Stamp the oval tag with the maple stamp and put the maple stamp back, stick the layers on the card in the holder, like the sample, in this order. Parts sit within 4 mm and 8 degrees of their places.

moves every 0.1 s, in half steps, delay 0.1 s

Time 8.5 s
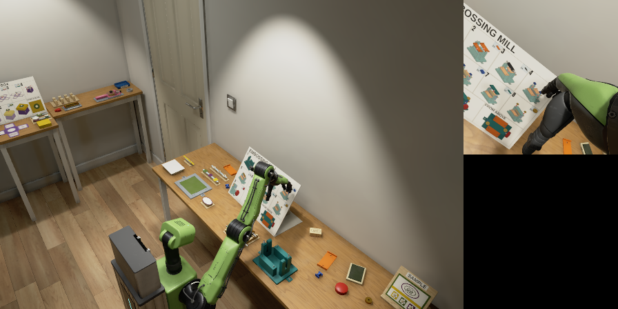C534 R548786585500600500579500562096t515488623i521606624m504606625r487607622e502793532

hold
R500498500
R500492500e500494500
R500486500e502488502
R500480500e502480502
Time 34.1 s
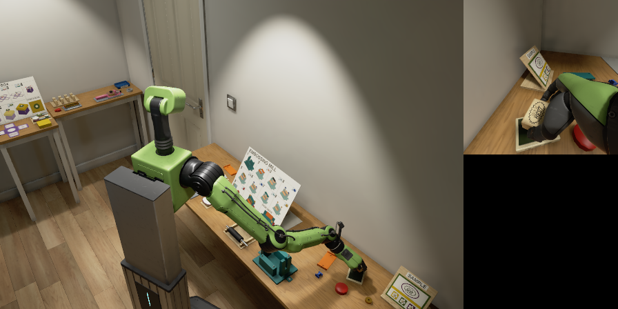C534 R631829514544586526555497417035t516511625i515578625m506545563r490543556e533763492

R499538496505500503500
R500530500505500503500
R500520500
R498514500502500502500
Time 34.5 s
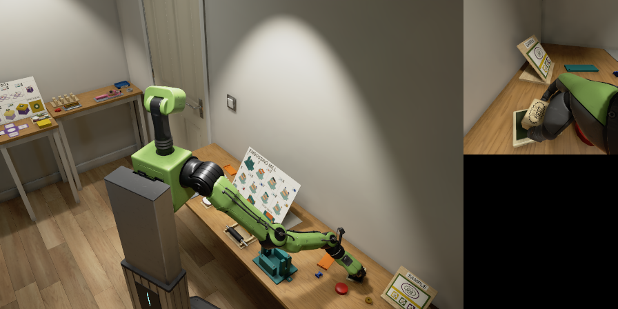C534 R631837513542586529555501416035t516511625i515578625m506545563r490543556e533765498

R498508500
R500506500
R500508500
hold
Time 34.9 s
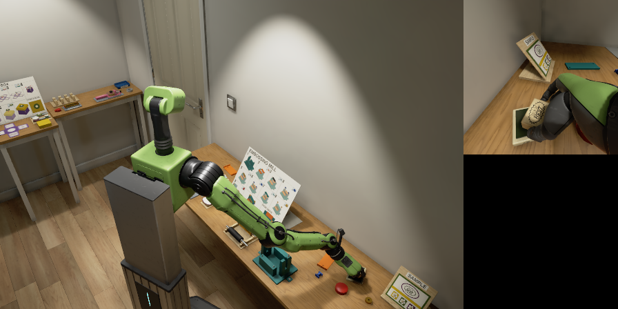C534 R631838513541586530555502416035t516510625i515578625m506545563r490543556e534765500

hold
R500494500
R498480500498504498500t500524496
R496460499495506497500
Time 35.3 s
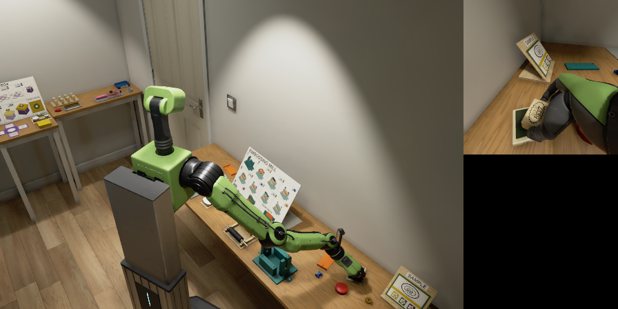C534 R631837513542586529554502416035t516510625i515578625m506545563r490543556e533765499

R487444496493508495500
R478436491493516493500
R470436489495524493500
R470442489498526490500
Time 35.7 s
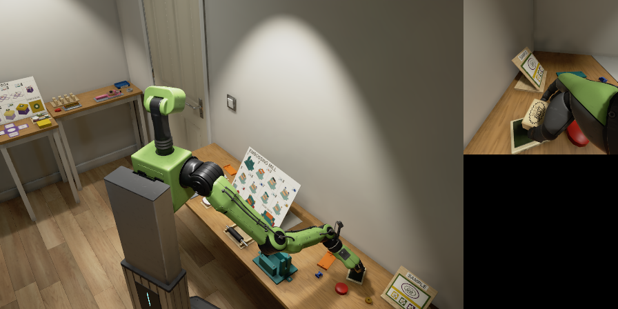C534 R628825512548585521546495411035t515511624i515578625m506545563r490543556e532763490

R472450488498528490500
R470452487498528490500
R468448487496526488500
R468446487496524488500
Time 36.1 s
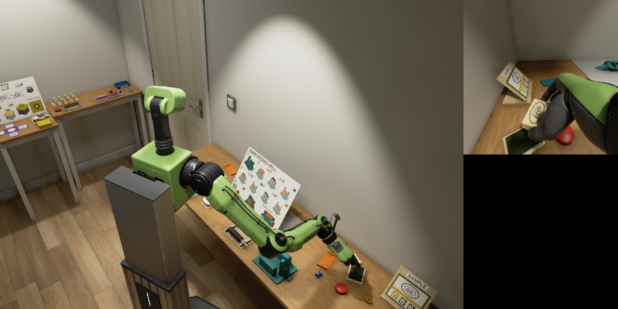C534 R622814508557582509527492404035t515511624i515578625m506545563r490543556e532760483

R467444485496522486500
R467444483496522485500
R467446483497522484500
R467446485497520482500
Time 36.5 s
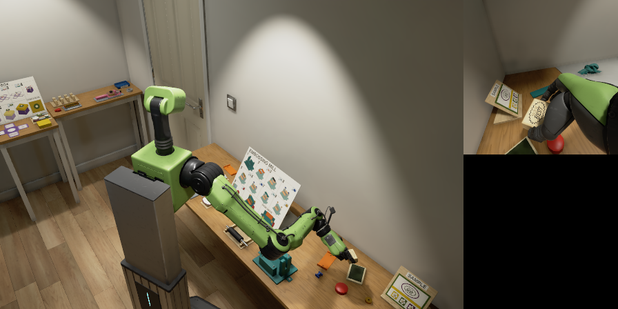C534 R615802505566575497511487401035t515511624i515578625m506545563r490543556e533756478

R467444485495518483500
R467448485495518483500
R471452484497516482500
R478464489498510486500
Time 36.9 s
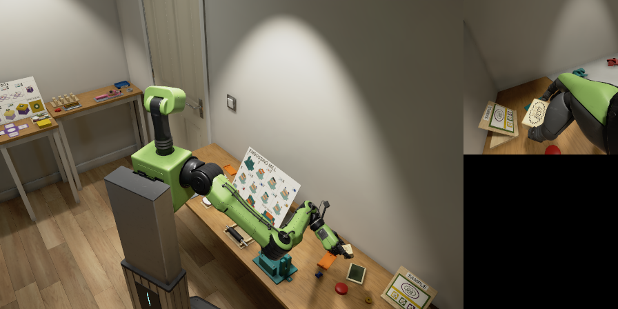C534 R608791501574566486496485401035t515511624i515578625m506545563r490543556e534751474

R485476492496506490500
R491488495
hold
hold
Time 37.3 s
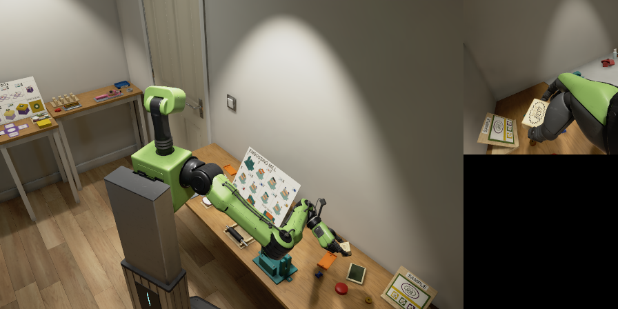C534 R605786500577561483491483402035t515511624i515578625m506545563r490543556e535748473

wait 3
R500498500
Rt502524497
hold
hold
B499500497
B495500487
B488500473
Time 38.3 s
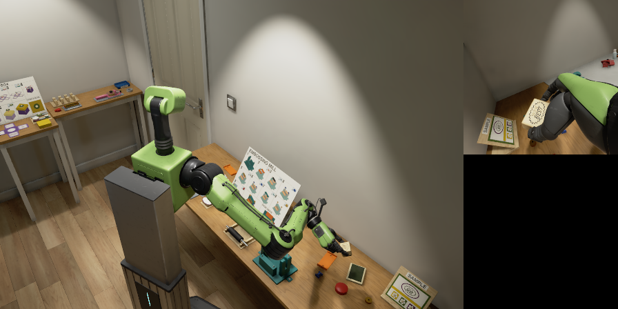C534 R606786499577561482491483402035t515511625i515578625m506545563r490543556e535748472

B482501458
R495498493 B477501445
B473502435
R498500498 B469502428
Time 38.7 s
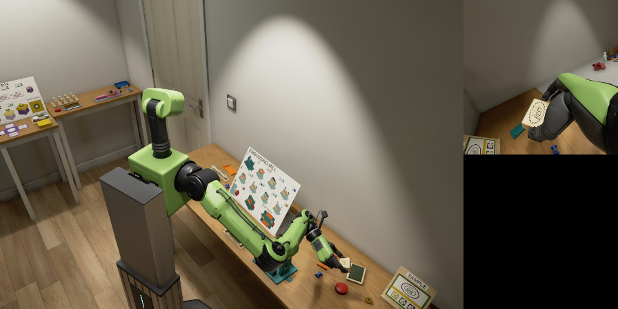C534 R598786475575561474480483403035t515511625i515578625m506545563r490543556e525748456

B467502423
R498498498 B467503422
B467503421
B468503426
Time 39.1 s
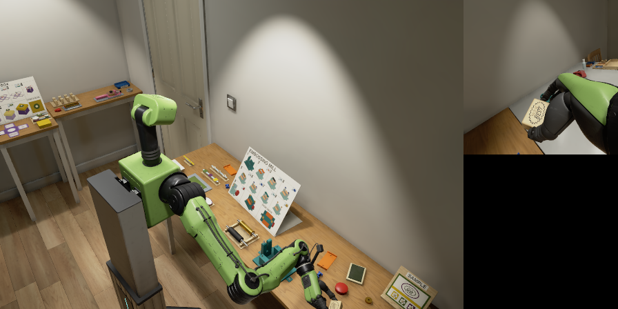C534 R576786429568561459460483410035t515511625i515578625m506545563r490543556e500748426

B471502434
B475502443
B480502454
R503498504 B485501466
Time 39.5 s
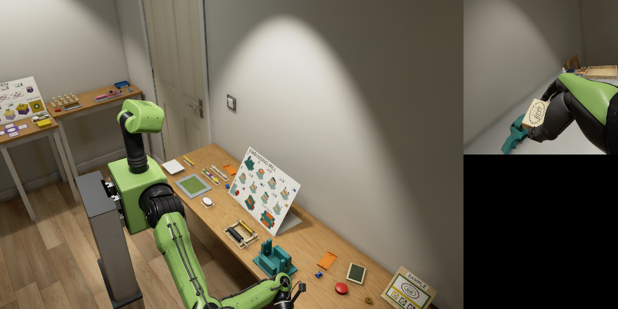C534 R547786391558561446443483419035t515511625i515578625m506545563r490543556e472748403

R503498504 B491501482
B495501496
R503500506 B492501511
Rt503525497 B482500526
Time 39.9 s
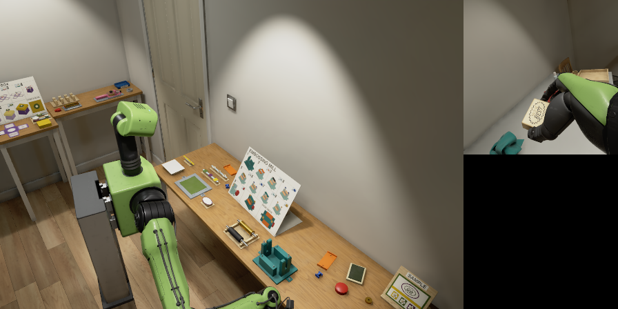C534 R535786380554561443438483423035t515511625i515578625m506545563r490543556e461748397

R498498500 B470500541
B461499553
R494496499 B453498563
B447497572
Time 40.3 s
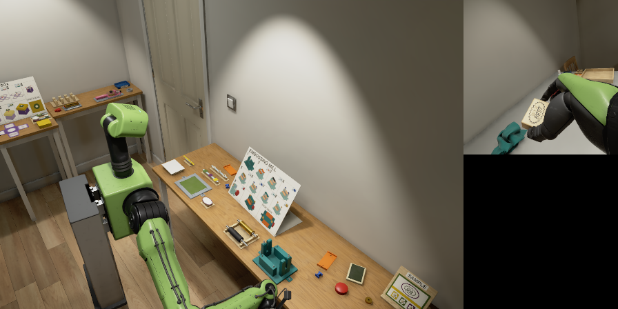C534 R537786389560561448446483418035t516511625i515578625m506545563r490543556e462748399

B443496576
R500500500 B442496578
B443496575
B446496571
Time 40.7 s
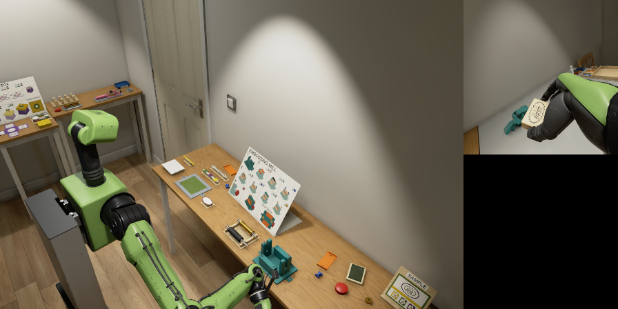C534 R537786410569561462465483408035t516511625i515578625m506545563r490543556e461748402

B452497564
B459498553
R502502502 B468498541
B479499529
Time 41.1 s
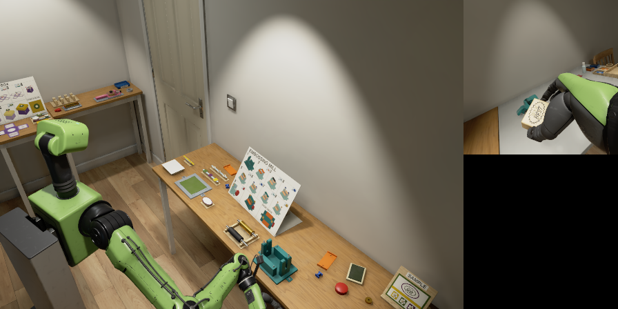C534 R532786426575561476483483403035t516511625i515578625m506545563r490543556e460748405

Rt501524496 B490499513
R502502502 B498499505
B503499508
B505499519
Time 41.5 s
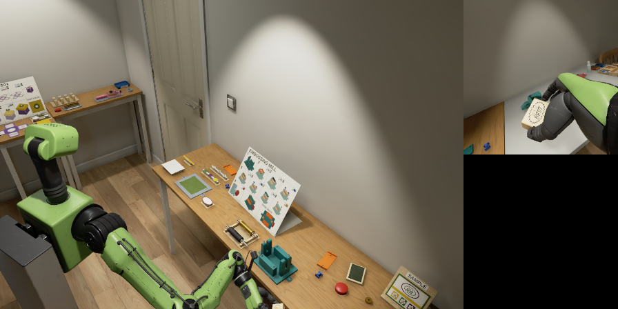C534 R531786431577561480488483402035t516511625i515578625m506545563r490543556e460748406

B506500530
R499498504 B508500539
B510500547
B511500554
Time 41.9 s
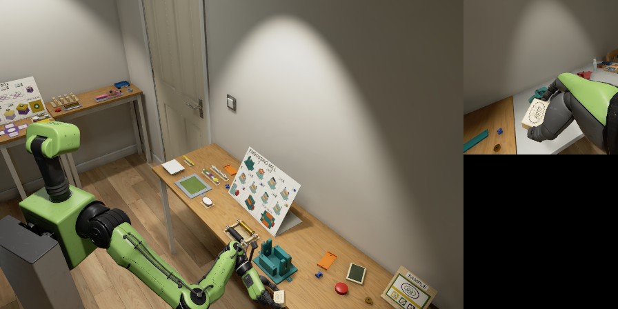C534 R534786447578561487496483401035t516511625i515578625m506545563r490543556e465748417

B512500562
R498498502 B514500568
R498498502 B515500573
B516501578
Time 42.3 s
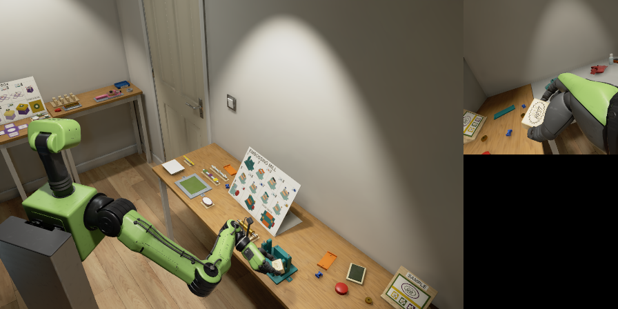C534 R536786483579561500513483402035t516511625i515578625m506545563r490543556e473748441

B517501582
R498498502 B518501584
B518501585
B517501587
